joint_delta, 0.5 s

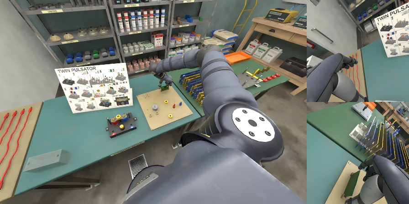R joints 92 53 -123 76 -110 84 -45, 530 -511 52, 1 0 -100, -27 -96 0, 56, tips 15 -1 125, 15 96 126, 6 44 74, -10 40 66, -22 39 60. L joints 78 50 -47 104 62 -98 41, 573 265 348, 0 0 -100, -100 0 0, 96, tips 15 12 123, 21 -106 124, 4 -106 125, -13 -107 122, -28 -104 102. Torso joints 711. Base. Head -39 51. Camera 109 -48 609, 49 -39 -78, -63 -78 0

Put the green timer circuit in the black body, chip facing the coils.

R500500500498501500498489t500509500i500491500m500500499r500500500l500500500 B500500500 E501500
